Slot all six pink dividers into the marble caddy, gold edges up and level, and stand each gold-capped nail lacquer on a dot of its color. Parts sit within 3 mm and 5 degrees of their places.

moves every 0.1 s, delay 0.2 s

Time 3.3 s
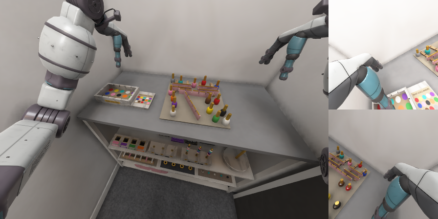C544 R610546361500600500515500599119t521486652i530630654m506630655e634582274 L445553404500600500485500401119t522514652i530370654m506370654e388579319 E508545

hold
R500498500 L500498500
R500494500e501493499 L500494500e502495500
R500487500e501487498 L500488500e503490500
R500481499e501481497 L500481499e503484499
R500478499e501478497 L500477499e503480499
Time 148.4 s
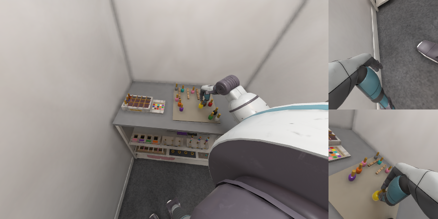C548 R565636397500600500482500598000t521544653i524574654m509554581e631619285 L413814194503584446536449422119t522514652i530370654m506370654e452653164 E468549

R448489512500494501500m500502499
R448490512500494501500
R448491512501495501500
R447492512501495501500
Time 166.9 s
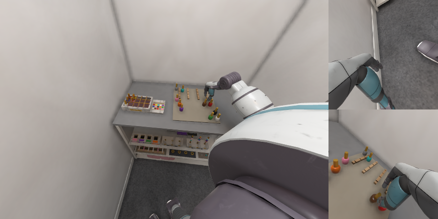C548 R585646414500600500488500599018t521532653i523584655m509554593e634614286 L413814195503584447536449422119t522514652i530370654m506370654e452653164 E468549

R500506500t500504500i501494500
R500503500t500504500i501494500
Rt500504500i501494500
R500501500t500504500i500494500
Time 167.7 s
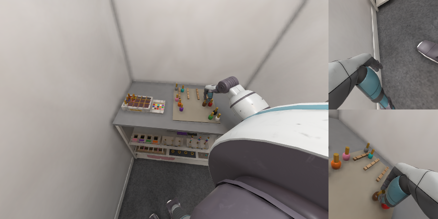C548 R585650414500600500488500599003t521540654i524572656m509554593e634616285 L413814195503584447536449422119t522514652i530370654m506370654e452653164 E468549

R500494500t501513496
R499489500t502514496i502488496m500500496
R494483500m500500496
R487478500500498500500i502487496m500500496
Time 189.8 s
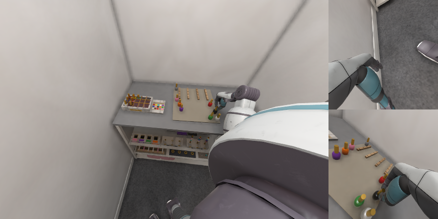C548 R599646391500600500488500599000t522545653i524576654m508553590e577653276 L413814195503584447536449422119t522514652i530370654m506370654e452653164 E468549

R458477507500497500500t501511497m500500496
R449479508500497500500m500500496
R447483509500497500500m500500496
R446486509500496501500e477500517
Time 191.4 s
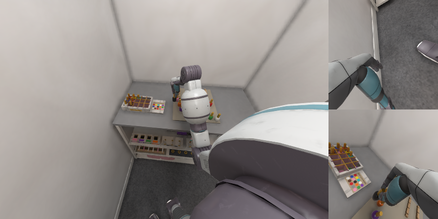C548 R513626405500600501469499595000t521545653i524575654m508555579e552648303 L414814195503584447536449422119t522514652i530370654m506370654e452653164 E468549

R445498509501497501500
R444500509501496500500e488490518
R444501508501496500500e490489520
R446501509501496501500e483489517
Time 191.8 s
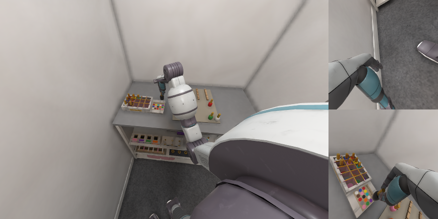C548 R489626409500600501464499593000t521545653i524575654m508555579e545644311 L414814194503584446536449422119t522514652i530370654m506370654e452653164 E468549

R445504509500496502500e487488519
R444504509501496501500e486487519
R446508509501497501500e480489515
R447512508501497501500e486488516
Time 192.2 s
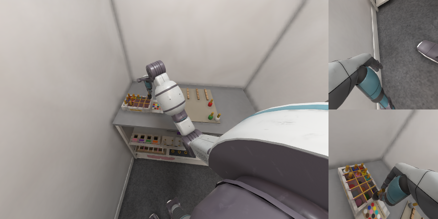C548 R466627413500600501459499591000t521545653i524575654m508555579e538639320 L413814195503584447536449422119t522514652i530370654m506370654e452653164 E468549

R451515508501497501500e488489513
R465517506501497501500
R480519503500498502500
R492513501
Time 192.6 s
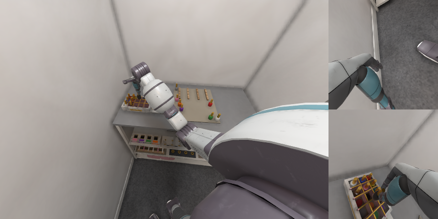C548 R446633416500600502455498589000t521545653i524575654m508555579e532634325 L413814195503584446536449422119t522514652i530370654m506370654e452653164 E468549

hold
hold
hold
R502502499501500501500
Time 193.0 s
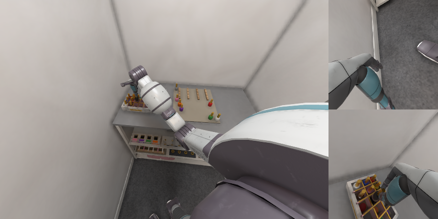C548 R443636417499600502455498589000t521545653i524575654m508555579e531635324 L413814195503584447536449422119t522514652i530370654m506370654e452653164 E468549

R503503498502500502500
R503508498
R502513499
R500519500
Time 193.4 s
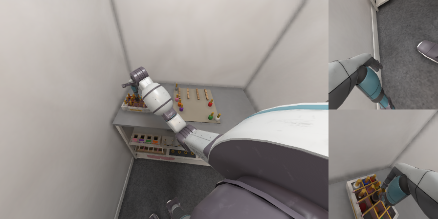C548 R444638416497600504455495589000t521545653i524575654m508555579e533637322 L413814195503584447536449422119t522514652i530370654m506370654e452653164 E468549

R499522501
R500520500
R500515500
R500508500
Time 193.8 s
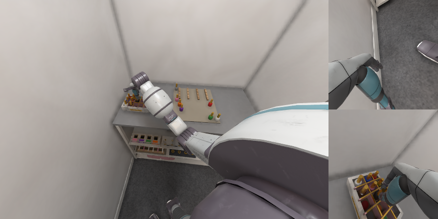C548 R444646416497600503455496589000t521545653i524575654m508555579e534639319 L414814194503584446536449422119t522514652i530370654m506370654e452653164 E468549

R500504500
hold
hold
Rt502511497m500501500
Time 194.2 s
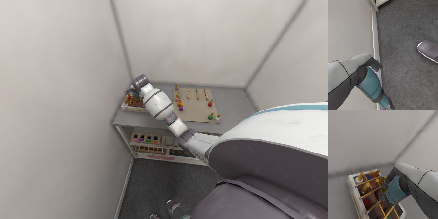C548 R444649416497600504455495589000t521545653i524575654m508555579e535639318 L413814195503584447536449422119t522514652i530370654m506370654e452653164 E468549

hold
Rt502508498i501492498
Rt500503499i500497499
Rt500499500i500501500m500499500
hold
Rt500499500i500501500
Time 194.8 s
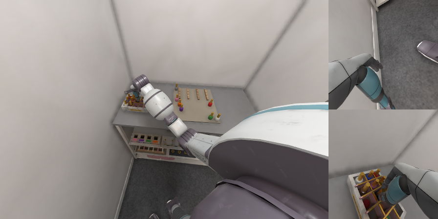C548 R444648416497600504455495589002t521543653i524577655m508555579e535639318 L413814195503584446536449422119t522514652i530370654m506370654e452653164 E468549

Rt500499500
R500499500t500497500i500503500
R500495500t500490500i499507500m500500502
R500490500t500489500i498509500m500500507
R500482500i499506500m500499511
R502477500i499502500m500499509
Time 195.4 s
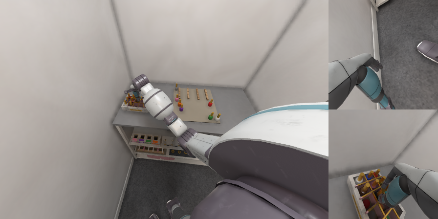C548 R444647416497600504455495589014t521535653i523583655m509555581e534639319 L413814195503584447536449422119t522514652i530370654m506370654e452653164 E468549

R514477500500501500500i500499500m500498505
R529482500499502499500m500500503
R544487499499503499500
R552490499499503500500m500501502
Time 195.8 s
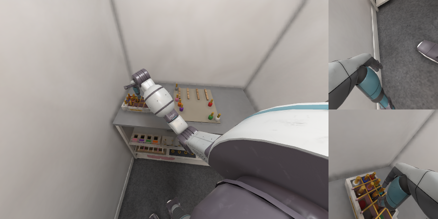C548 R450638416497600504456496590018t521531653i523585655m509553590e537638321 L414814194503584447536449422119t522514652i530370654m506370654e452653164 E468549

R556494500499504500500m500501502
R556495500499504500500
R555496500499504499500
R555497500499503499500
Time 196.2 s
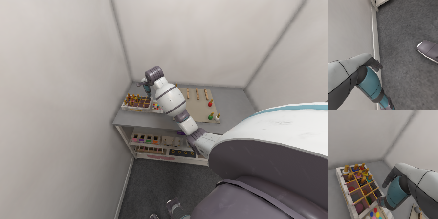C548 R473634416497600503461496592018t521531653i523585655m509554593e551640318 L413814195503584447536449422119t522514652i530370654m506370654e452653164 E468549

R556499500499503499500
R556500500499504499500
R556499499499504500500
R555499500499504500500
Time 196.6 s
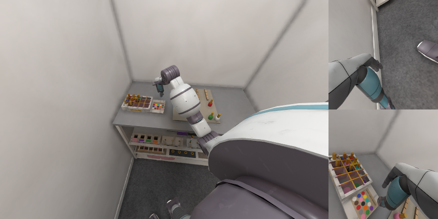C548 R497634415498600502466497594018t521531653i523585655m509554593e566641314 L413814194503584447536449422119t522514652i530370654m506370654e452653164 E468549

R555500500499504499500
R555501500499504499500
R556502499500504499500
R556502499500504499500
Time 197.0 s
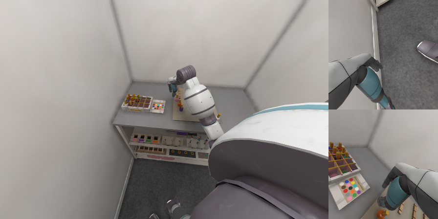C548 R520634415498600502471498596018t521531653i523585655m509554593e580641308 L413814195503584447536449422119t522514652i530370654m506370654e452653164 E468549

R556502500499503499500
R555502500499503500500
R555504500499504500500
R555504500499504499500
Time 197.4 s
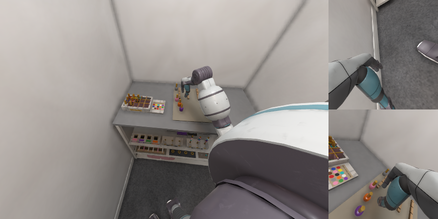C548 R544634415498600501476498597018t521531653i523585655m509554593e593639301 L413814195503584447536449422119t522514652i530370654m506370654e452653164 E468549

R556504500500504499500
R556504500500504499500
R555507499499504499500
R554508499499504499500e515497486
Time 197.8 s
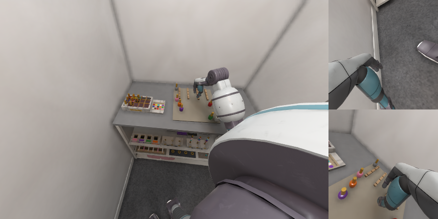C548 R568636414499600501482499598018t521531653i523585655m509554593e602637294 L413814195503584447536449422119t522514652i530370654m506370654e452653164 E468549

R553509500500504499500
R550511500500503500500
R539513500500502499500
R525513500500502499500
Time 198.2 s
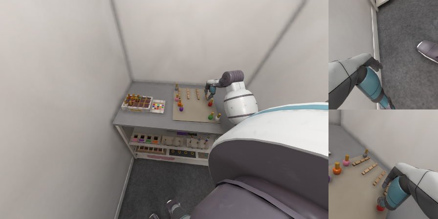C548 R590640414499600500487500599018t521531653i523585655m509554593e609636288 L413814194503584447536449422119t522514652i530370654m506370654e452653164 E468549

R512508500
R503503500
hold
hold
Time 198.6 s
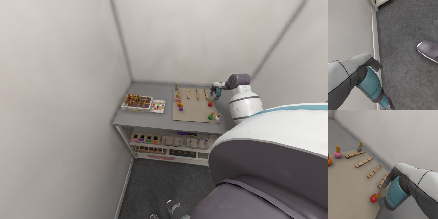C548 R597644414500600500488500599018t521531653i523585655m509554593e610636286 L413814194503584447536449422119t522514652i530370654m506370654e452653164 E468549

R500508499t500501500i500499500
R500516498t500505500i500495500
R500517498
R500512499t500504500i500495500
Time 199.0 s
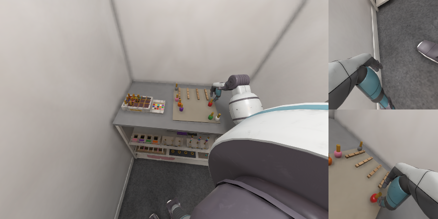C548 R597647413500600500488500599016t521532653i523584655m509554593e609636285 L413814194503584446536449422119t522514652i530370654m506370654e452653164 E468549

R500507500t500504500i500495500
R500504500i500495500
Rt500504500i501495500
Rt500504500i501495500
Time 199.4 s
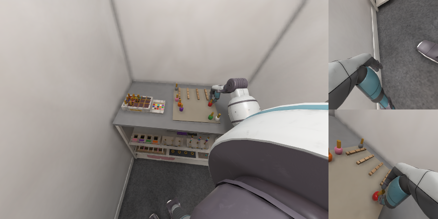C548 R597650413500600500488500599008t521538653i523577655m509554593e609637283 L413814195503584447536449422119t522514652i530370654m506370654e452653164 E468549

Rt500504500i501495500
Rt500504500i500495500
R500499500t500502499i500497499
R500498500t501507498i501493497m500500497
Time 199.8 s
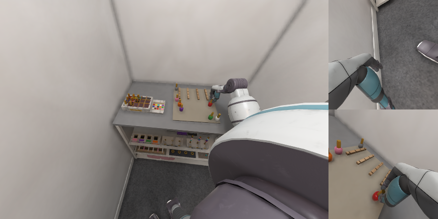C548 R597650413500600500488500599003t521541653i524573656m509554593e609637283 L413814195503584447536449422119t522514652i530370654m506370654e452653164 E468549

R500494500t501512496i502488495m500499496
R499489500
R494483500500499500500t501513496m500500496
R486479499500498500500m500500496
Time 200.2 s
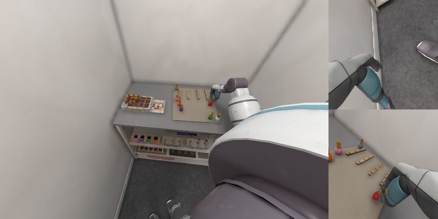C548 R597648413500600500488500599001t521542653i524572654m509553590e609637284 L413814194503584447536449422119t522514652i530370654m506370654e452653164 E468549

R471477499500496500500t502512497m500500496
R459477498499495500500i502488496m500500496
R451479498500494500500e489501517
R448483497500493500500m500500496
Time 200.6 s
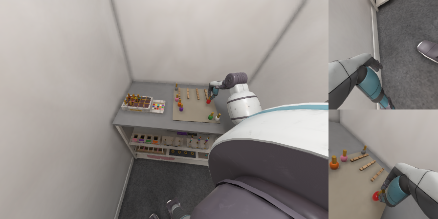C548 R586639413500600500483500599000t521542653i524572654m509554585e609636289 L413814194503584446536449422119t522514652i530370654m506370654e452653164 E468549

R446487497500493501500
R446487497500493501500m500501497
R446489497500493501500
R446490498500492501500
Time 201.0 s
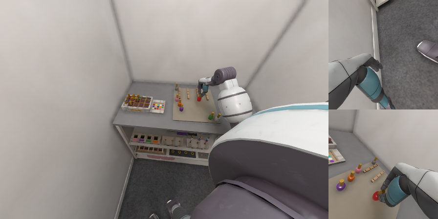C548 R563633411500600500474500596001t521542653i524572654m509554581e603636295 L413814194503584447536449422119t522514652i530370654m506370654e452653163 E468549

R445491498500492501500m500501498
R445492497500493501500e477502519
R445494497500493501500e475503518
R445494497500493501500e475502518
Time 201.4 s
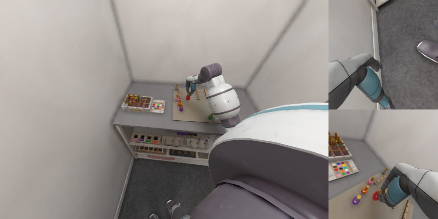C548 R540629411500600501463499593002t521542653i524572654m509556579e596636304 L413814194503584446536449422119t522514652i530370654m506370654e452653164 E468549

R445495497500493500500e474501518
R445495497500493501500
R445497497500492501500
R445498497500492501500
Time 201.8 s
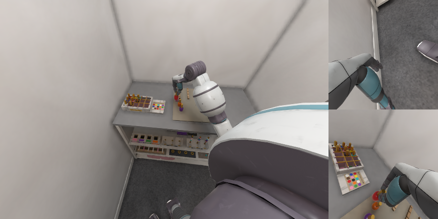C548 R516627410499600501454499589002t521542653i524572654m509556578e585637312 L413814195503584447536449422119t522514652i530370654m506370654e451653164 E468549

R445497498501493501500
R445498497501493501500
R445500497500493501500
R445500497500493500500
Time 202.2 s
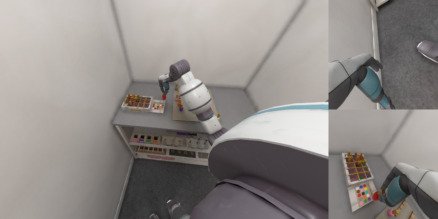C548 R493626409499600501445499583002t521542653i524572654m509556578e572636319 L413814195503584446536449422119t522514652i530370654m506370654e452653164 E468549

R445501497501493501500
R445503497501493501500e463500508
R445506497500493501500
R445507497500492501500
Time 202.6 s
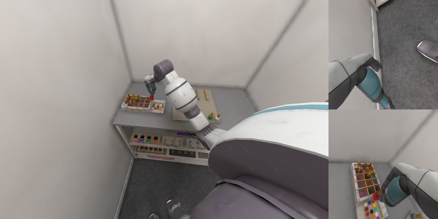C548 R470626408499600501436498577002t521542653i524572654m509556578e557635325 L413814195503584446536449422119t522514652i530370654m506370654e452653164 E468549

R448510497501493501500
R453515498501494501500
R465519498501495501500
R479518499
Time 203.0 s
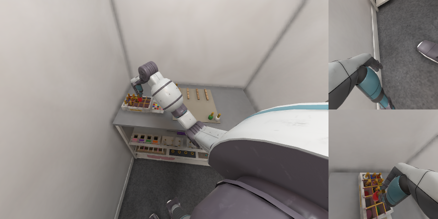C548 R448631407499600501429498570002t521542653i524572654m509556578e544634327 L414814194503584446536449422119t522514652i530370654m506370654e452653164 E468549

R493513499
hold
R501500500
hold
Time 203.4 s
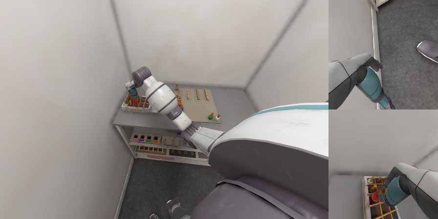C548 R442636406498600502427497568002t521542653i524572654m509556578e541635326 L413814194503584446536449422119t522514652i530370654m506370654e452653164 E468549

hold
R500501500499500499500
R500503500498500498500
R500508500
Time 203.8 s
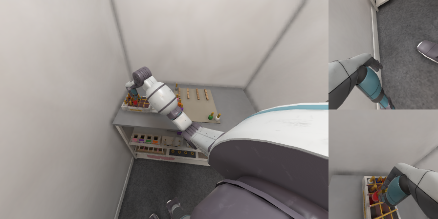C548 R442636406498600501427498569002t521542653i524572654m509556578e541635326 L413814194503584447536449422119t522514652i530370654m506370654e452653164 E468549

R500513500
R500520500
R500522500
R500520500
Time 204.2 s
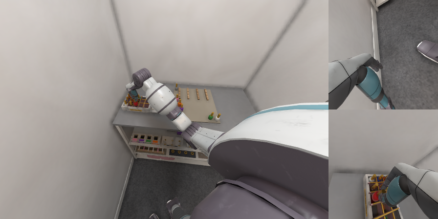C548 R442641406499600500427500569002t521542653i524572654m509556578e541636325 L413814194503584446536449422119t522514652i530370654m506370654e452653164 E468549

R500514500
R500508500
R500504500
R500501500
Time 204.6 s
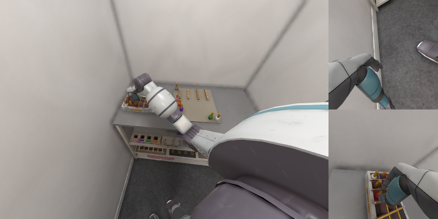C548 R442648406499600500427500569002t521542653i524572654m509556578e542637322 L413814194503584447536449422119t522514652i530370654m506370654e452653164 E468549

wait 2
Rt501506498i501494498
Rt500499500i500499500
Ri500501500
hold
Rt500499500i500501500
Ri500501500
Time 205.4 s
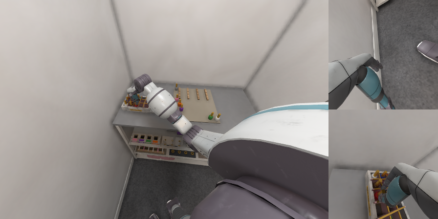C548 R442648406499600500427500569004t521540653i524574655m509556578e542637322 L413814194503584446536449422119t522514652i530370654m506370654e452653164 E468549

R500496500t500495500i499505500m500500501
R500490500t500491500i498511499m500500502
R500481500i499510500m500499509
R502477500m500499506
R514478498500502500500m500498509
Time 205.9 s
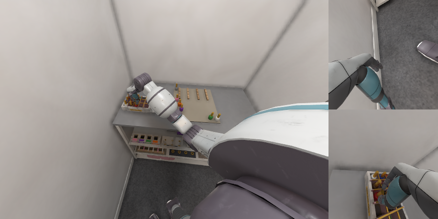C548 R442644406499600500427499569016t521533653i523583654m509555581e542636324 L413814195503584447536449422119t522514652i530370654m506370654e452653164 E468549

R528482495500503500500m500498505
R542487492500505500500m500499505
R550490490499506500500
R553493490499507500500m500501502
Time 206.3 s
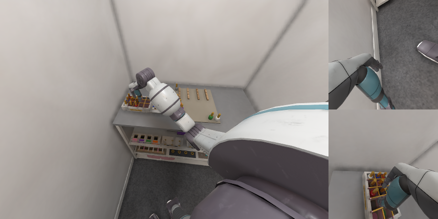C548 R453636404499600501430499572018t521531653i523585655m509553590e549637323 L414814194503584447536449422119t522514652i530370654m506370654e452653164 E468549

R553495490499507499500m500501502e534507484
R553497490499507499500
R553498490500507499500
R554499490500507499500
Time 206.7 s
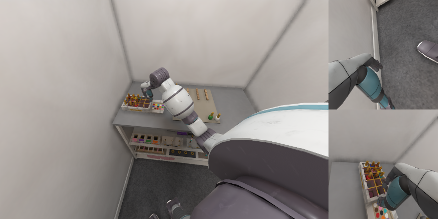C548 R475634400499600500438499578018t521531653i523585655m509554592e564640316 L413814195503584447536449422119t522514652i530370654m506370654e452653164 E468549

R554499490499507499500t501500500
R554499490499506499500
R554500490499506499500
R553501490499507500500
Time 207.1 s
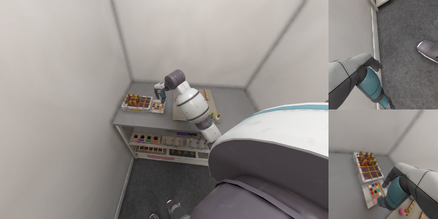C548 R497633396499600500446499584019t521531653i523585655m509554593e580641307 L413814195503584447536449422119t522514652i530370654m506370654e451653164 E468549

R553501490500507500500e529501472
R553501490500507499500
R553501490500507499500
R553501491499507499500
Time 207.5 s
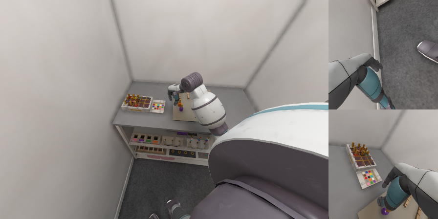C548 R520634391499600500455499589019t521531653i523585655m509554593e593642295 L413814195503584447536449422119t522514652i530370654m506370654e452653164 E468549

R554502490499507499500
R553503490500507499500
R553503490500507500500
R553504490499507500500e516498469
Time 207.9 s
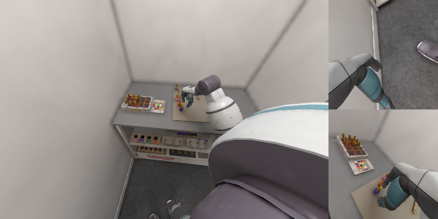C548 R543634387499600500464499593019t521531653i523585655m509554593e604640282 L413814194503584447536449422119t522514652i530370654m506370654e451653164 E468549

R553504490499507499500e514498470
R553505490500507499500e512498469
R553505490500507499500
R553506490500507499500
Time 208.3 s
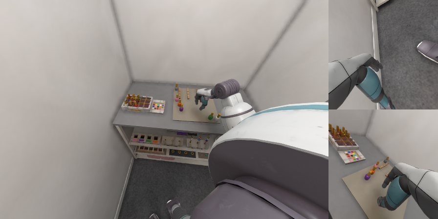C548 R565636382499600500474500596019t521531653i523585655m509554593e610640268 L413814194503584447536449422119t522514652i530370654m506370654e452653163 E468549

R552507491500506499500
R551510490500506499500
R547511491500506499500
R536512493500505500500
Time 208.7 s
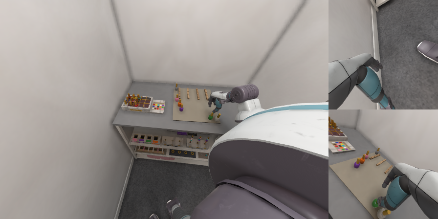C548 R588639378499600500483500598019t521531653i523585655m509554593e614638255 L413814194503584447536449422119t522514652i530370654m506370654e452653163 E468549

R524513496499504500500
R511509498
hold
R500500500
